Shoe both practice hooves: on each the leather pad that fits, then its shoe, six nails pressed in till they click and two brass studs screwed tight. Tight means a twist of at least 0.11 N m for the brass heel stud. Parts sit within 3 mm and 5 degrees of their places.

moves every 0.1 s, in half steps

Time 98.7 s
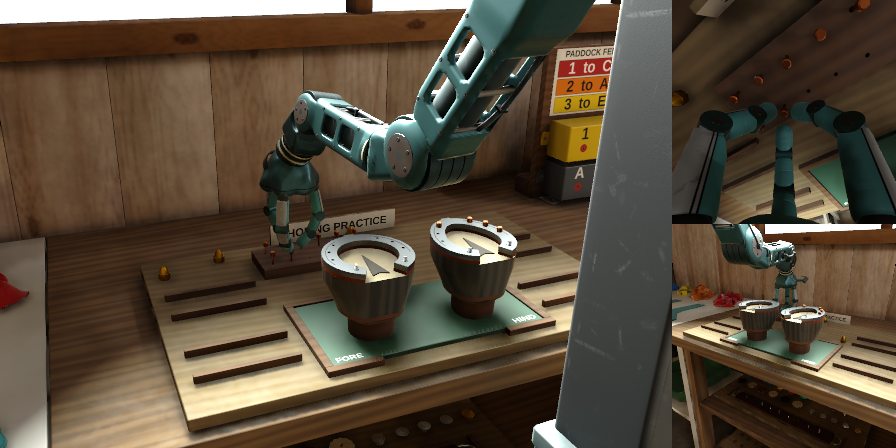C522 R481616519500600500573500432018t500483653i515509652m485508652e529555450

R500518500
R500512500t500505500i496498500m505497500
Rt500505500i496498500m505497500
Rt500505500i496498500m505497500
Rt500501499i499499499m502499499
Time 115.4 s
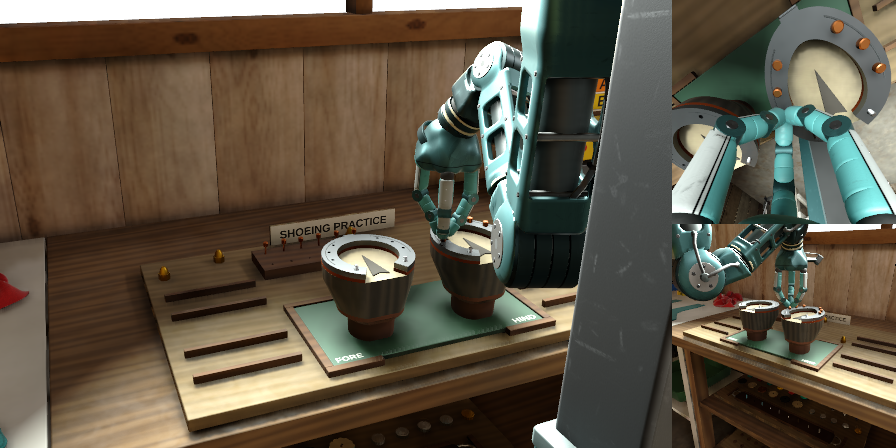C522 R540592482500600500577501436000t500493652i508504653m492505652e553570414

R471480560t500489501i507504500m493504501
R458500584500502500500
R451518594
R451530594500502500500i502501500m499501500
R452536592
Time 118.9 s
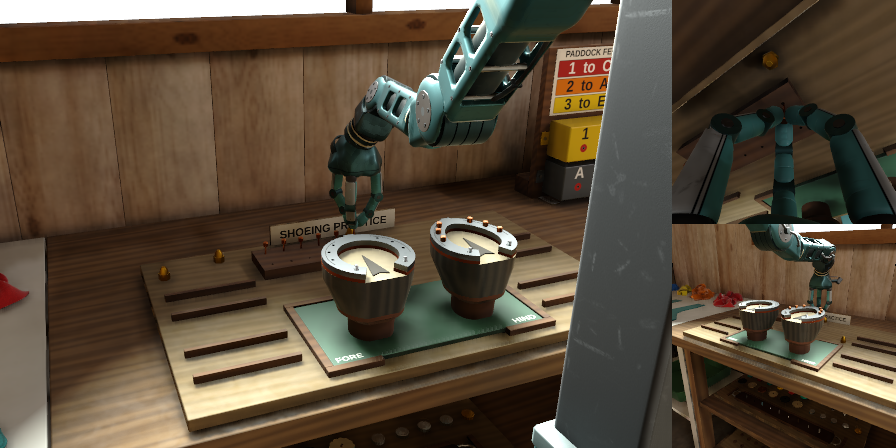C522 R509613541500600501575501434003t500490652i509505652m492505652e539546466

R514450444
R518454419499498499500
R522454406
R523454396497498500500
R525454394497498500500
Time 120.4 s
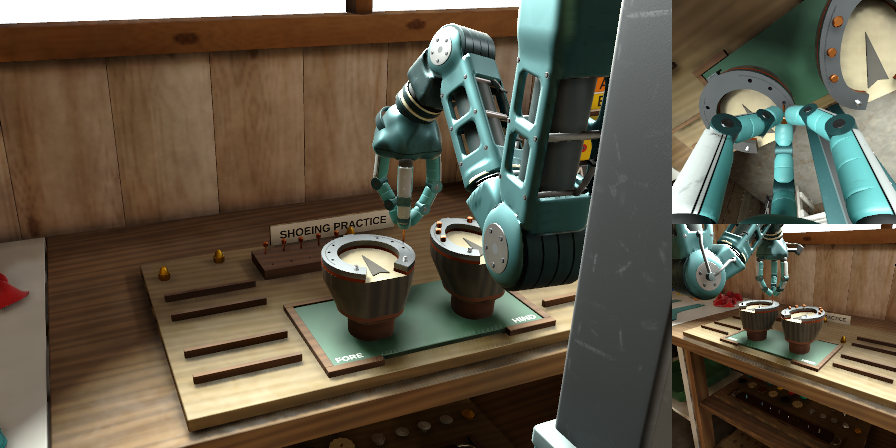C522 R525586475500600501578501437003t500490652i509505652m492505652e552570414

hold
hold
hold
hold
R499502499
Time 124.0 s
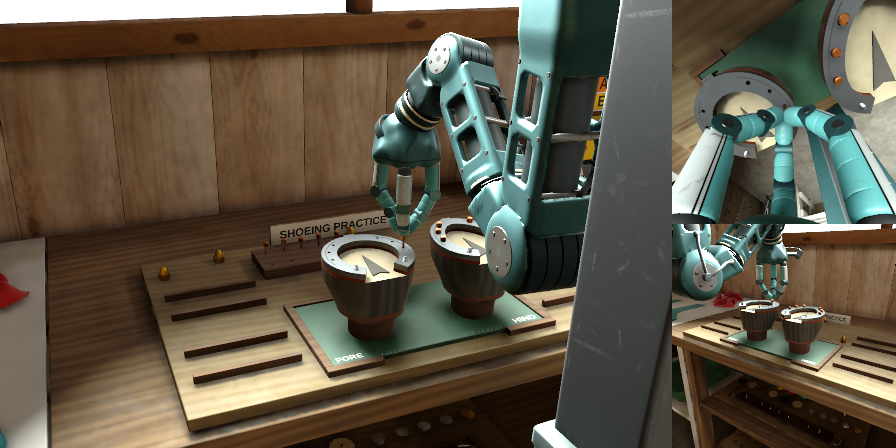C522 R525589475500600500578500437001t500491652i508504652m493504652e553570412

Rt500503501i498499501m503498501
Rt500505500i496497500
R500502500t500506497i494497497m507496496
R500512500t500506497i494496496
R501520501t500508496i491495495m510494495
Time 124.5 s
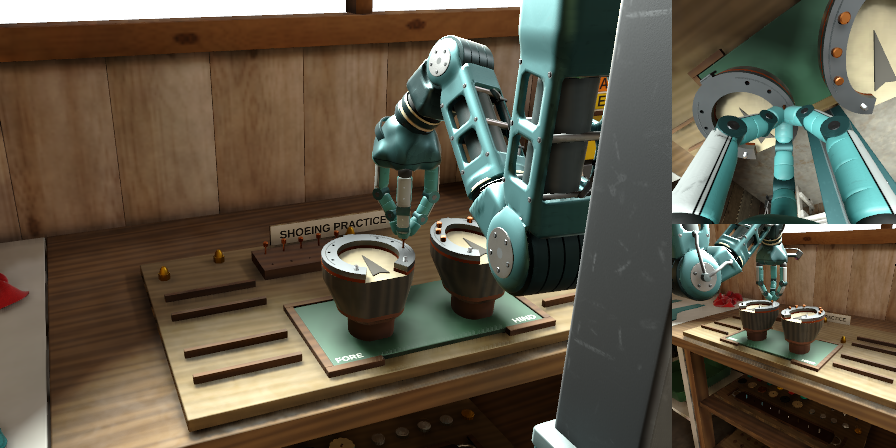C522 R525590475500600501578500437000t500493653i507504653m494504653e553570411

R501526501t500512494i486492492m515492491
R501528501t500514492i483490489m518490489
R500528503t500515491i482490488m519489487
R500524503
Rt500515492
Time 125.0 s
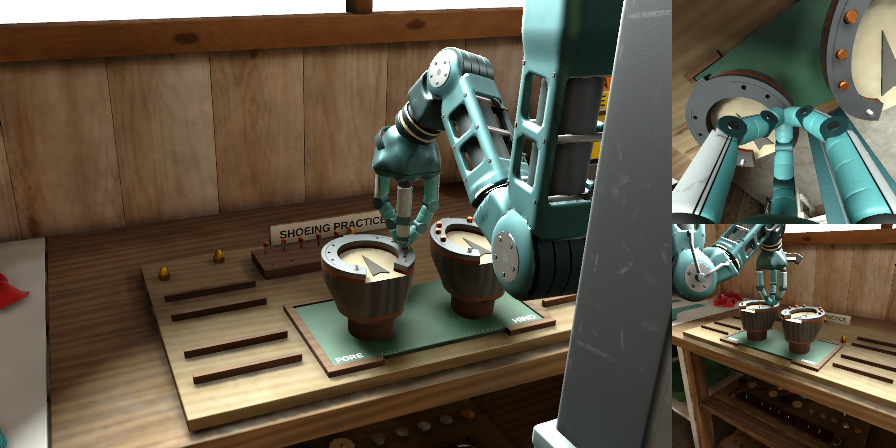C522 R525593474500600501578501437000t500493653i506504653m494503653e553570409

hold
hold
R497498509t500514492m518490488
R494484519t500507495i491495493m510494493
R482484552t500496498i502501498m498501497
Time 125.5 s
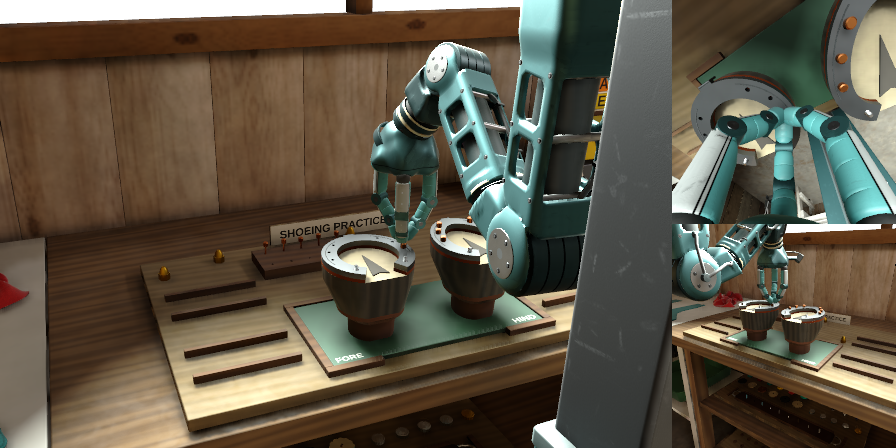C522 R524591477500600500578500437000t500493653i506504652m494504653e553570411

R470494582t500490500i508505500m492505500
R464510597m492505500
R462522602500502500500
R464530600
R464536597
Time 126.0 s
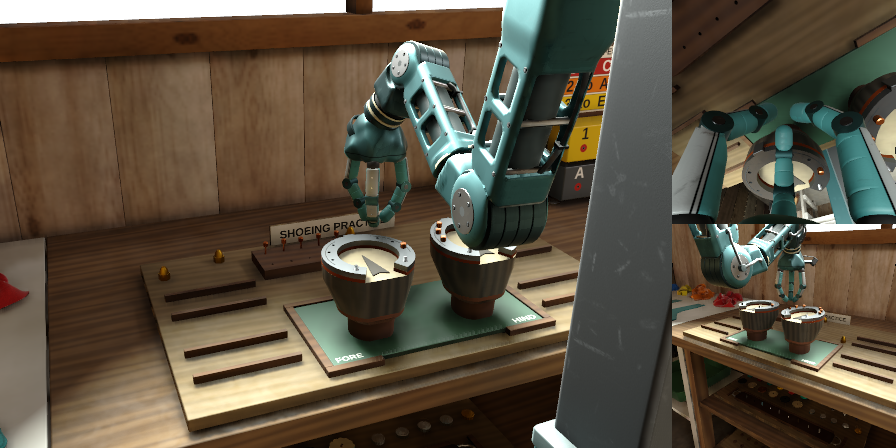C522 R515596501501600499577499437017t500483653i514508653m486508652e546566432

R465540596
R465542596
R465540596501502501500
R464540595
R466538592
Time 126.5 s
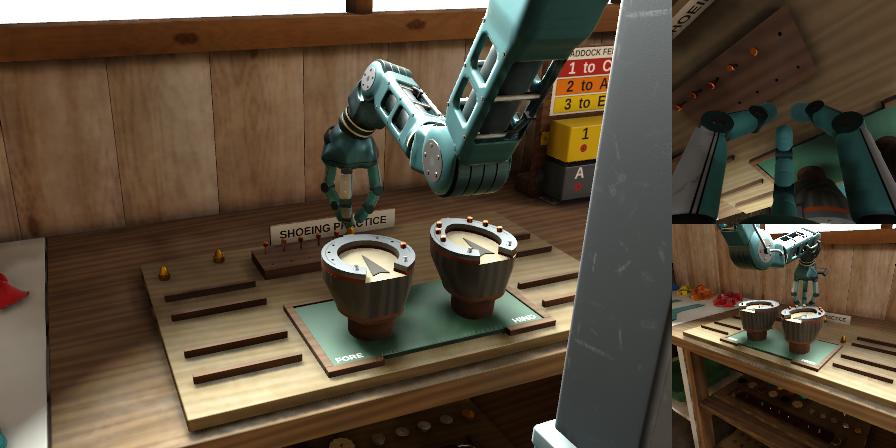C522 R506606526500600499577499436017t500483653i514508653m485508652e540557451

R469536583
R477528566
R485520546
R492510523
hold
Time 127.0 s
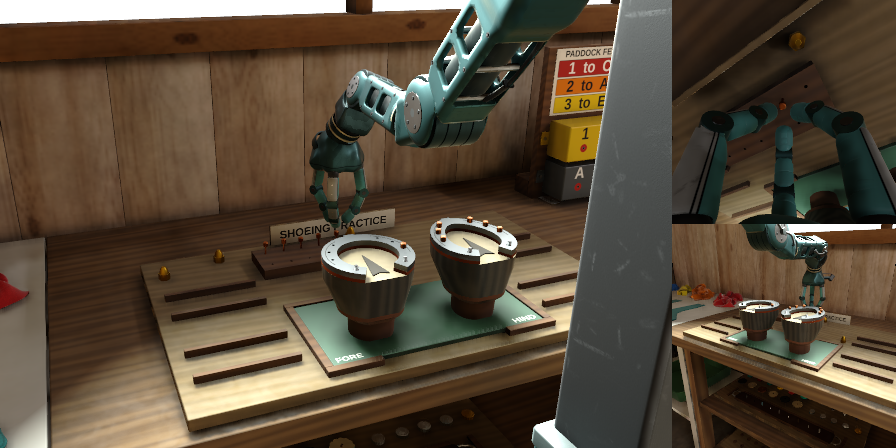C522 R501612538500600499577499436017t500483653i514508653m485508652e535546465

R500500500
hold
hold
R499510501
R497520503
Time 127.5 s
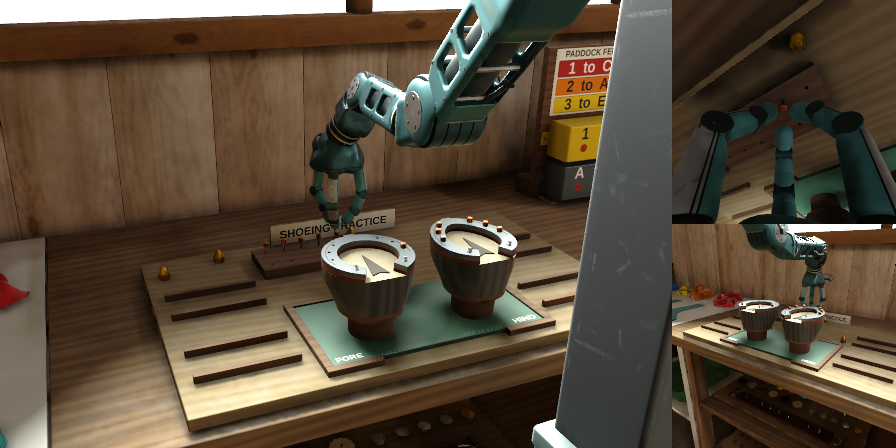C522 R501613538500600500577500436017t500483653i514508653m485508652e535546465

R497526503501500501500
R500528503t500504500i497499500m502499500
R501524501t500506500i496497500m504498500
R500514500t500506500i495497500
R500506500t500506500i495497500m504498500
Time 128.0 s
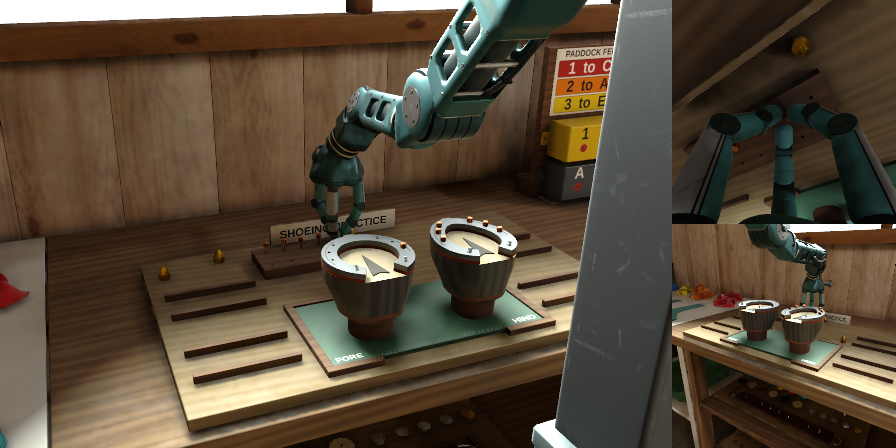C522 R501618539499600500577501436008t500489653i510506653m488507652e535544467

R500504500t500506500i495497500m504498500
Rt500503498i497498498m503499498
Rt500506496i491495494m509495495
Rt500511493i485491489m515491490
Rt500512493i484491489m516491490
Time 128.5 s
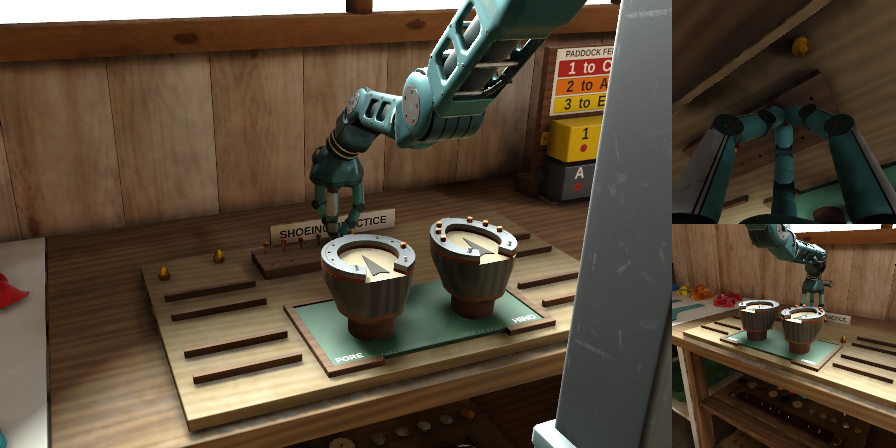C522 R501619539500600500577501436003t500492652i508505652m490506652e535544467

R500498500m516491490
R500478500m516491490
R503458494
R510446471
R518446443
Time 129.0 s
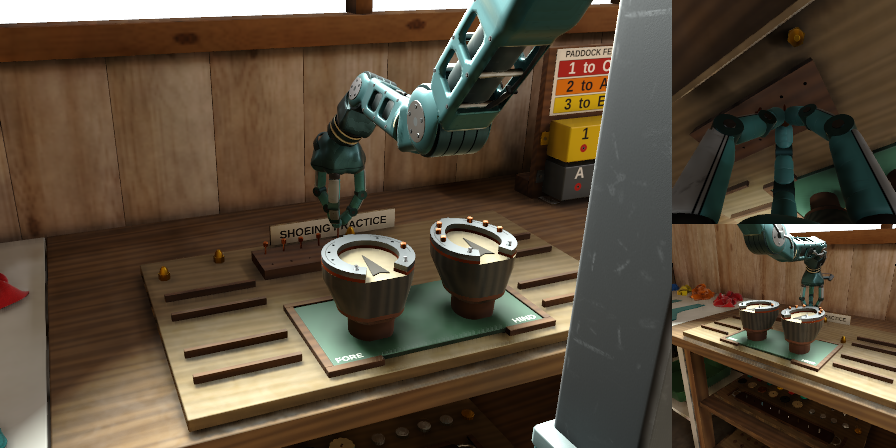C522 R502610535499600501577501436003t500492652i508505652m490506652e536548463

R527450421
R532452410
R534456405
R532456404
R531456406
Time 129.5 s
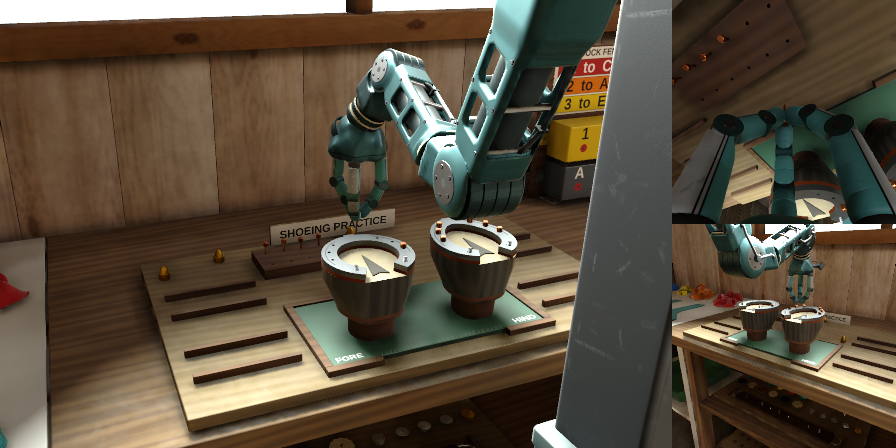C522 R509599515499600501577502436003t500492652i508505652m490506652e542562443

R532456407i484492490m517491489
R532456407i484493490
R534458405i484493490
R531462408i484493490m516491490
R530470413i484493490
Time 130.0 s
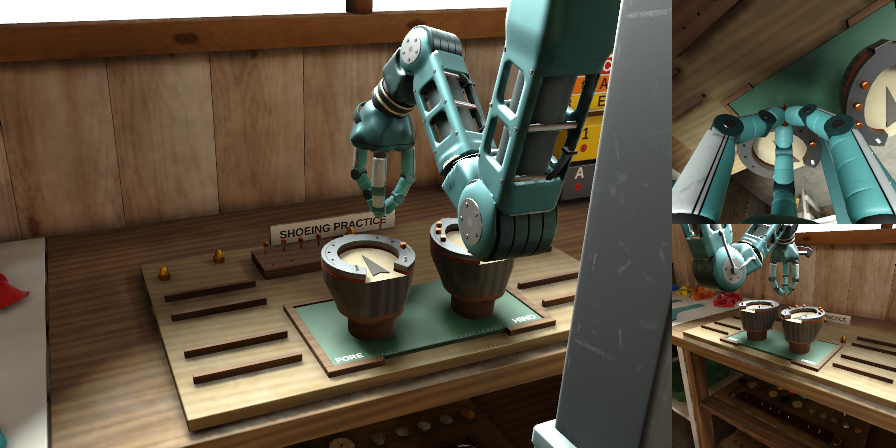C522 R518587489499600501577502436003t500492652i508505652m490506652e548568427

R523486431i484493490
R517500450t500510495i484493491
R509504473499500499500i484493491m517491490
Ri484493490m517491489
R499502501499500499500i483493490m517491489
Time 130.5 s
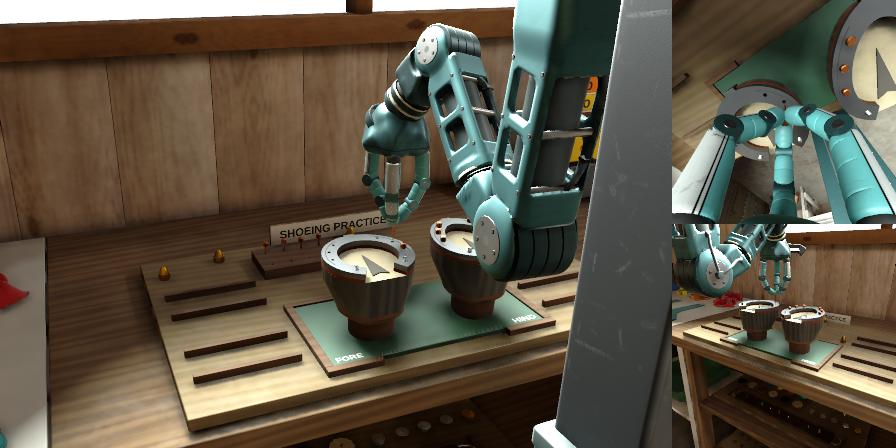C522 R521587480500600501577501436003t500492652i508505652m490506652e551569418

Ri483493490m517491489
Ri483493490m517491490
Ri483493490m517492490
R500502500i483493490m517492490
R500506503i483494490m517491489
R500510503i483494490m517491489
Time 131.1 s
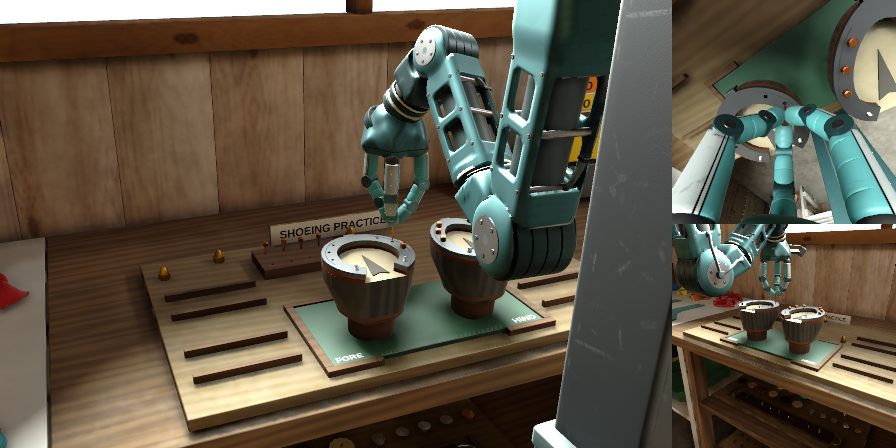C522 R521588480500600500577500436003t500492652i508505652m490506652e550569418

R500512503i483494490m517491489
R500512500i483494490m517492490
R500512497i483494490m517492490
R500512497i483494490m517492490
R500512497i483494490m517492489
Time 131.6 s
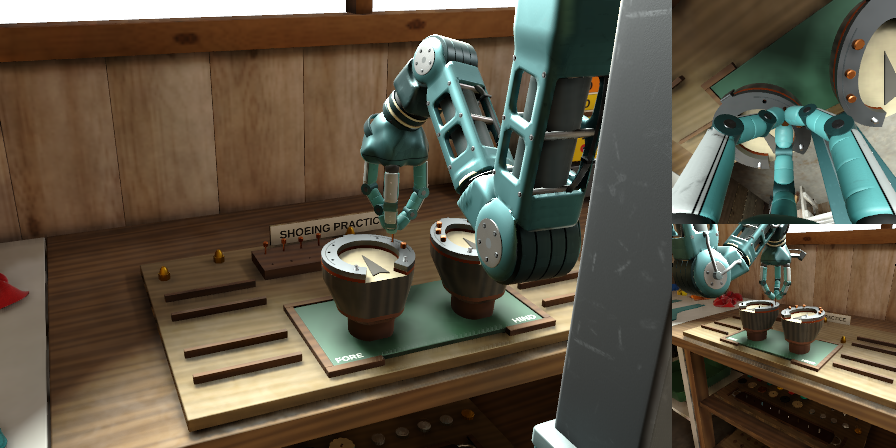C522 R521591480500600500577500436003t500492652i508505652m490506652e551569417

R501512499i483494490m517492489
R501514499i483494490m517492490
R501514499i483494490m517492490
Ri483494490m517492490
Ri483494490m517492490
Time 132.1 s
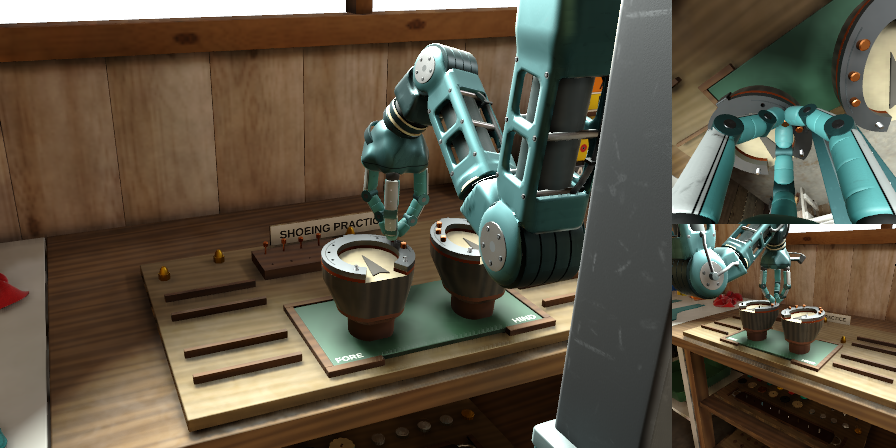C522 R521593480500600501577500436003t500492652i508505652m490506652e552569415

Ri483494490m517492490
Ri483495490m517492490
Rt500507497i489496494m511495494
R500502500t500502499i497499499m503499499
Rt500499500i501500500m499500500
R500500500t500499500i501501500m499501500
R500498500t500498500i501501500m499501500
R500490500t500498500i502501500m498501500
R500484500t500503498i496498498m503498498
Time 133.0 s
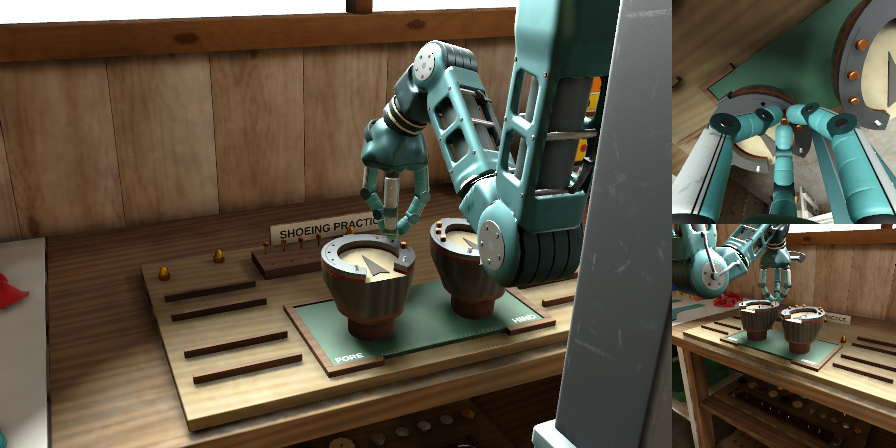C522 R521592480500600500577500436009t500489652i511506652m487507652e551569415

R500480500t500509496i490494494m510494495
R500484500t500513494i484491491m515491492
Rt500499502i500500502m499501502
Rt500501502i499500502m499500503
R500504500t500503501i498499501m500500502
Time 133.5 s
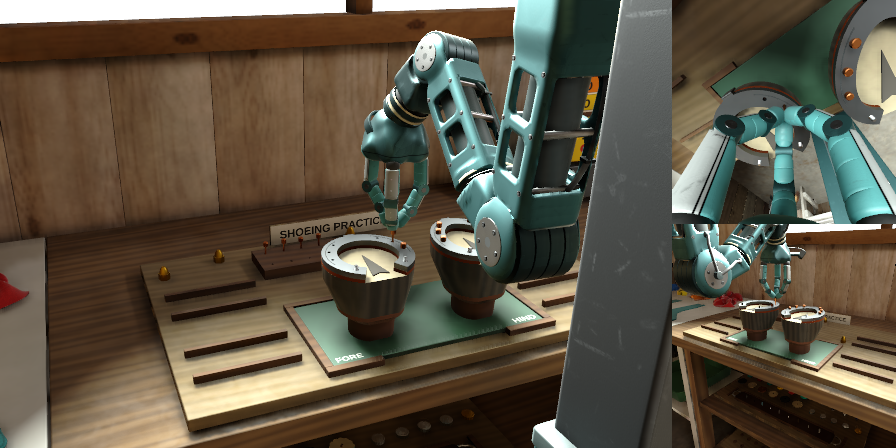C522 R521589480500600500577500436002t500492653i508504652m491505652e551569417

R500506500i496498500m503498501
R501514499m504497500
R501520499i498499499
R501524499t500508496i491495495m507496496
R500526500t500509496i491495494m507496495
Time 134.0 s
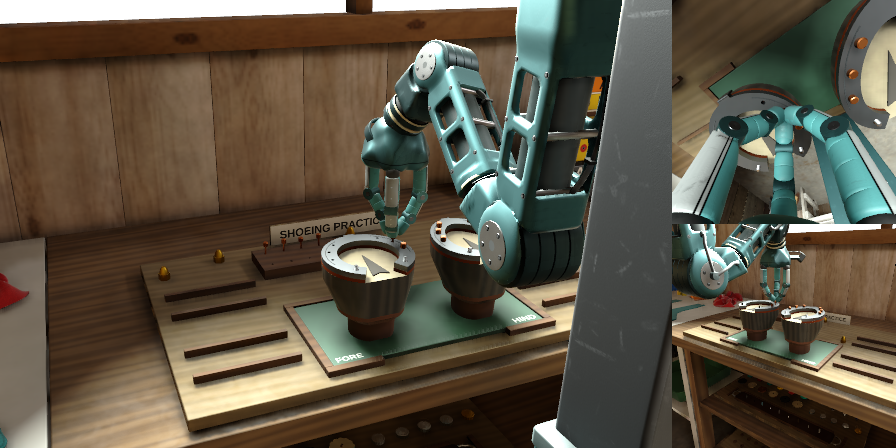C522 R521592480500600500577501436000t500493654i507504653m493504653e551569415

R500526500i490494494m507496495
R500524500
hold
hold
R496498507t500505498i494497497m505497498
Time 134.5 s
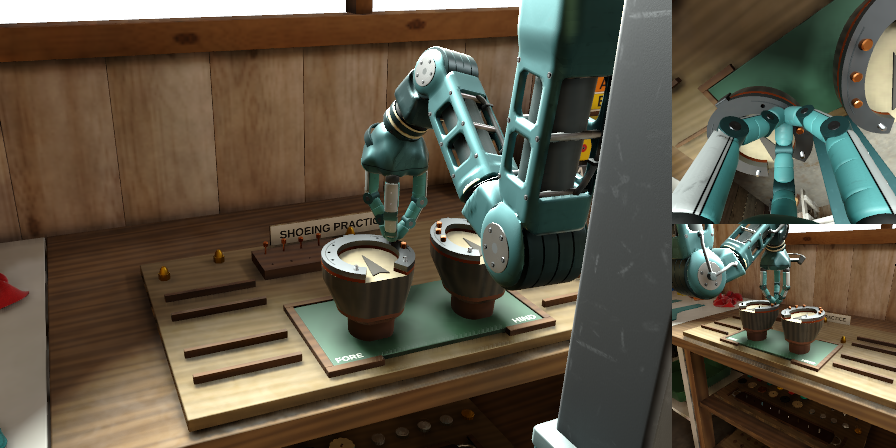C522 R521594480500600501577501436000t500494653i507504653m492504652e552569414

R489480520t500501499i499499499m501499499
R474486555t500497500i501501500m498501500
R459502585t500493500i504502500m495503500
R451522597500502500500t500490499i507504499m491505500
R450532598m493504500
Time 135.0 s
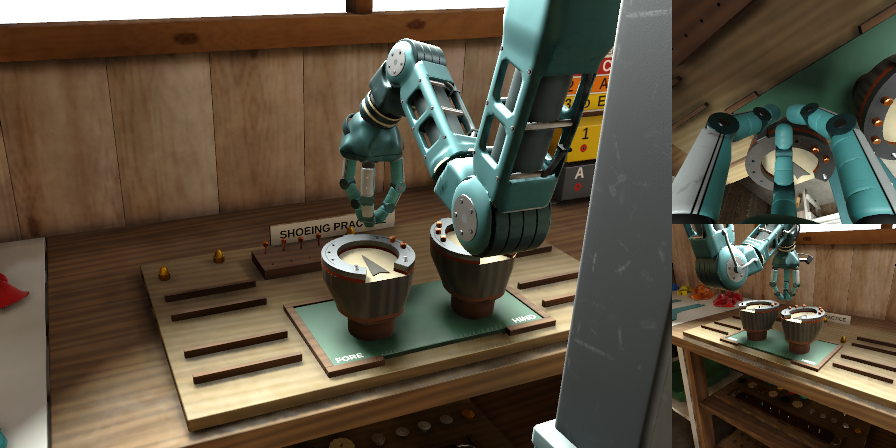C522 R513594497500600499576499435013t500485653i512507652m486508652e546567429

R450540598t500496499m497502500
R451544599
R451546599m501499500
R450544598
R451542594
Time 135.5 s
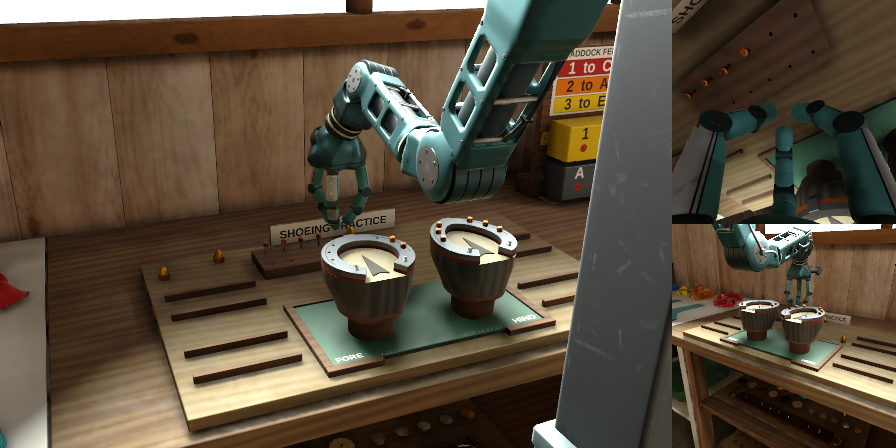C522 R500606522501600499576499435018t500483652i515508652m485509652e538558448

R455540589
R464532571
R476522549
R488510524
hold
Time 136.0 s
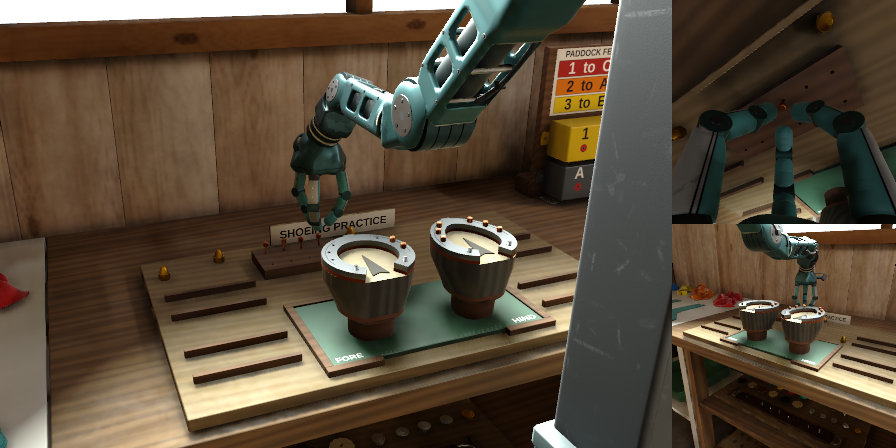C522 R493612535500600500576499435018t500483652i515508652m485508652e531546463

R500500500
hold
hold
R499508501
R497518503
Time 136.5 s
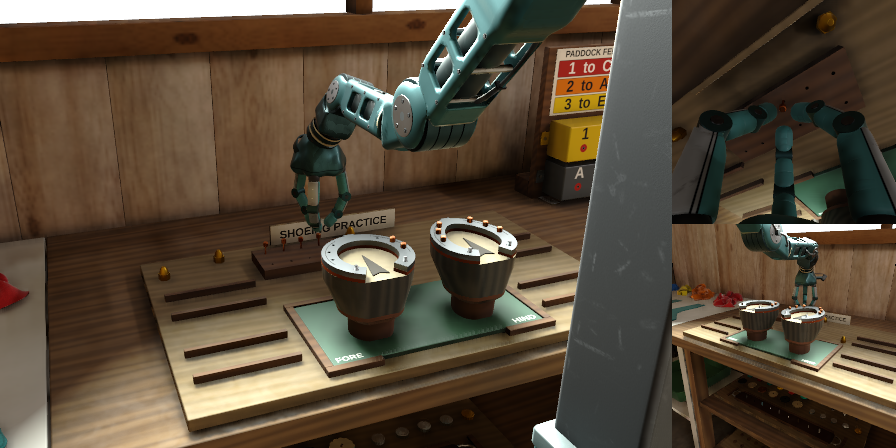C522 R493613535500600500576500435018t500483652i515508652m485508652e531547463

R499524501
R499526501t500503500i498499500m501499500
R499522499t500505500i496498500m503498500
R500516500
R500508500t500505500i496498500m504498500
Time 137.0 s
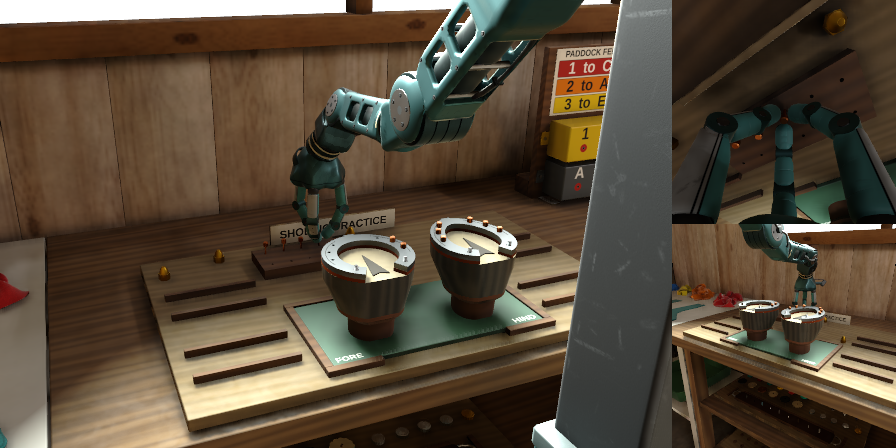C522 R493618535500600500576500435010t500487652i511507652m488507652e531545465

Rt500505500i496498500m504498500
R500500500t500505500i496498500m504498500
Rt500501499i498499499m501499499
Rt500505497i492496495m507496496
Rt500510494i487492491m513493492
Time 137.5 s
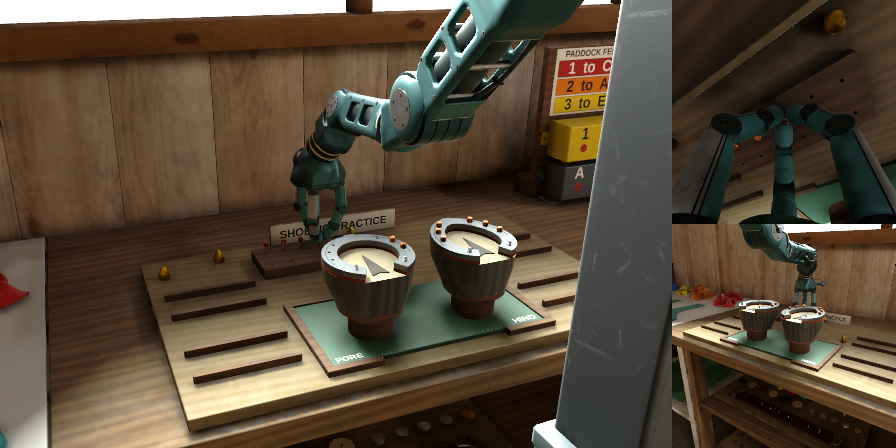C522 R493619535500600500576500435005t500490652i509505652m490506652e531545465

R500496500t500513493i484491490m516491490
R500476500
R503454494t500511494
R513444468
R526448440500502500500m516491490
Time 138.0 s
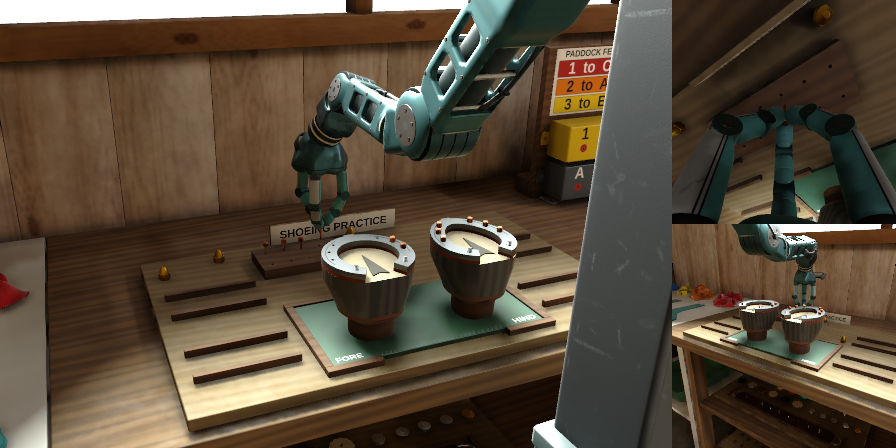C522 R495610532500600501576500435003t500492652i508505652m490506652e532549461

R537450419
R541448409
R543448404
R543450404
R543450404497502500500
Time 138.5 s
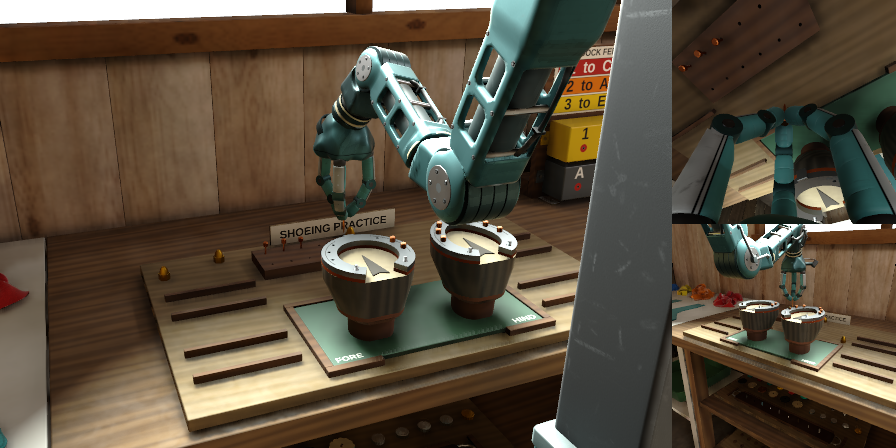C522 R505596509499600502575501434003t500492652i508505652m490506652e540562441

R543450404
R542454405
R541460407
R534474422
R525490441
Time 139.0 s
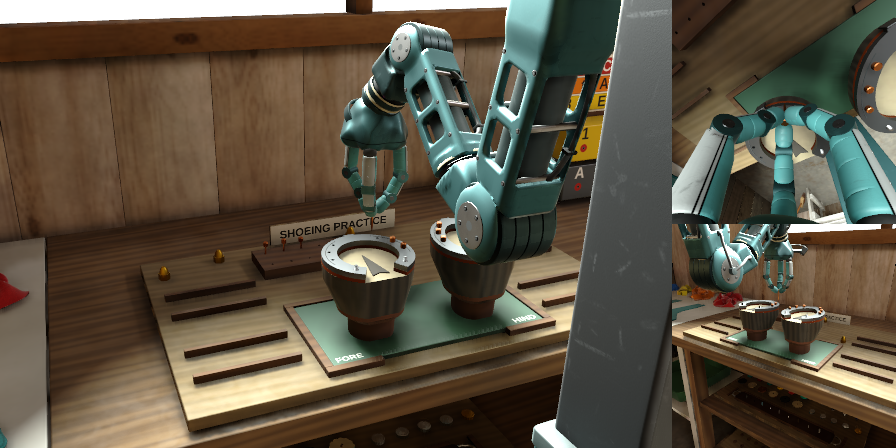C522 R515587486499600501575501434003t500492652i508505652m490506652e547568426

R514500467
R507502487
R501500499499500499500
hold
Ri485493490
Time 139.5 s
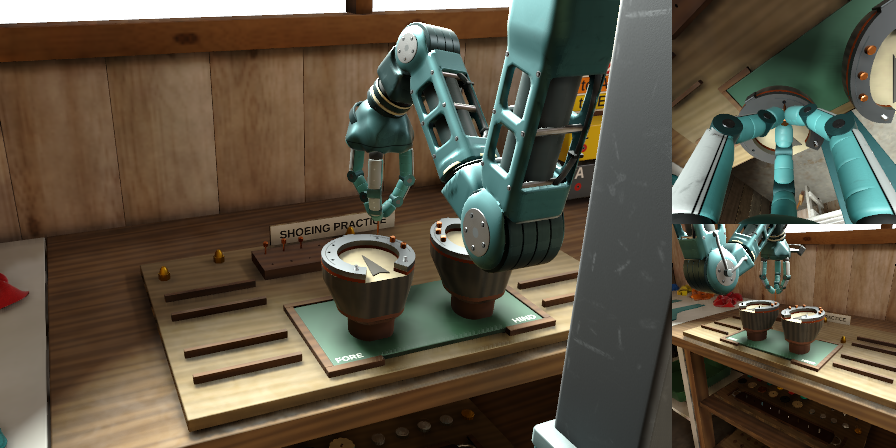C522 R516587484500600500575500434003t500492652i508505652m490506652e548568422

R500504500i485493490
R500506500i485493490m516491489
R500510500i485493491
R500512500i485493491
R500512500i485493491m516491490
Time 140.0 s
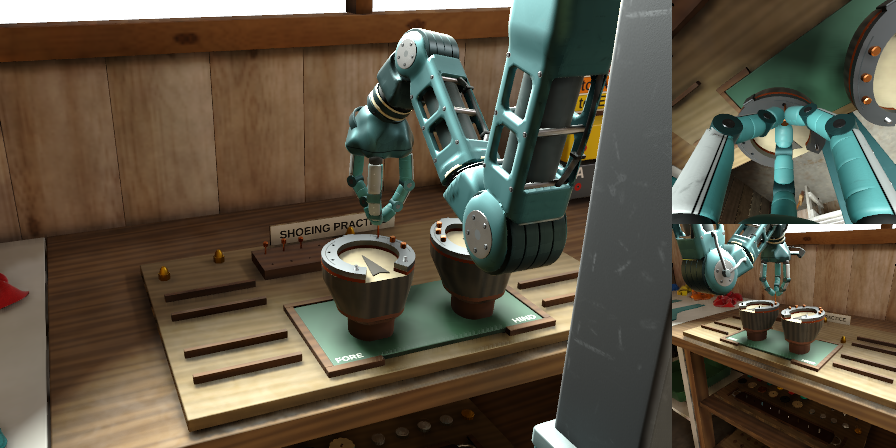C522 R516588484500600500575500434003t500492652i509505651m490506651e549569421

R500512500i485493491
R501512499i485493491
R501512499i485493491
R500512500i485493491
R500512500i485493491
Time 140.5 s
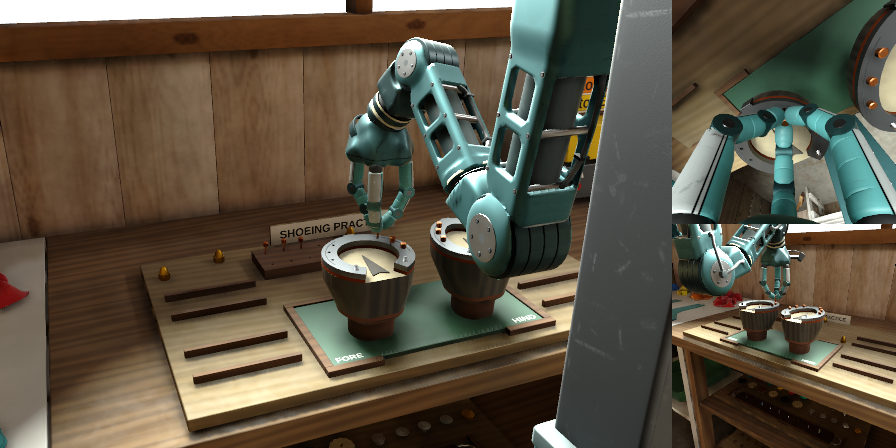C522 R516592483500600500575500434003t500492652i509505651m490506651e549569420

R501512499i485493491
R501510499i485493491
Ri485493491
Ri485493491
Ri485494491
Rt500507496i489495494m511494493
R500502500t500502499i497499498m503498498
R500500500t500499500i501500500m499500500
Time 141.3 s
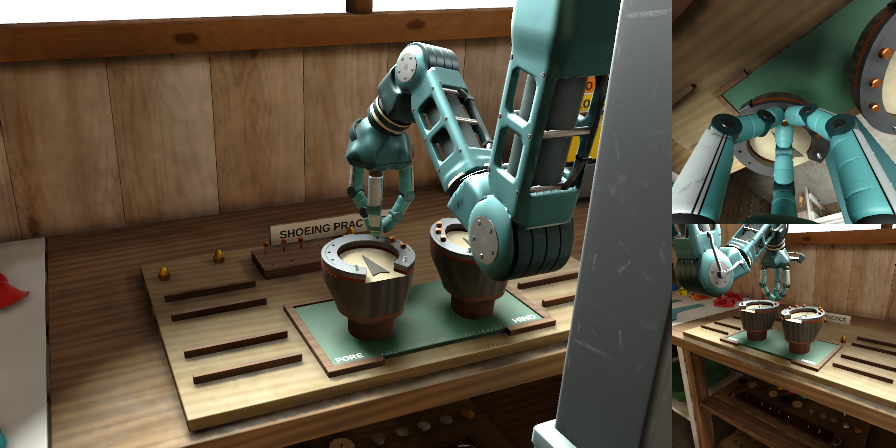C522 R516593483500600500575501434004t500491652i509505652m490506651e550569419

Rt500499500i501501500
R500498500t500498500i501501500m499501500
R500492500i501501500m499501500
R500486500t500502499i498499499m502499499
R500482500t500507497i491495496m509495496
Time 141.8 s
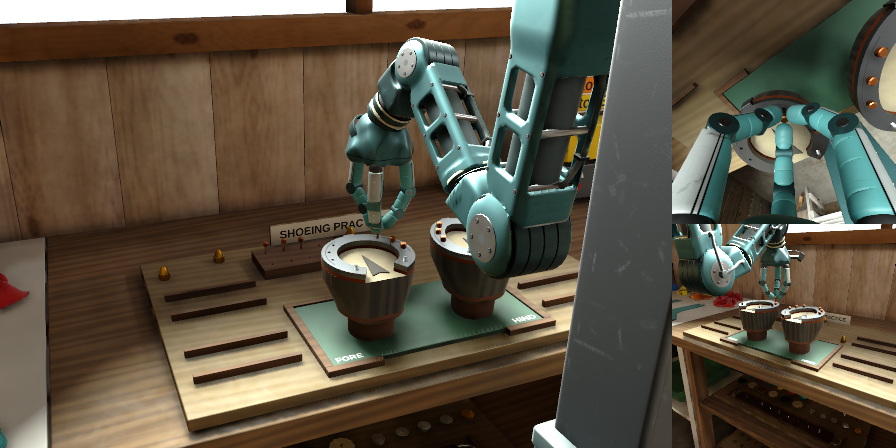C522 R516591483500600500575500434006t500490652i510506651m489506651e549569420

R500484500t500512495i486492492m514492492
Rt500510495i487493492m513493492
Rt500509495i488493492m511493493
R500502500t500499502i502501503m498501503
Rt500501502i500500503m499500503
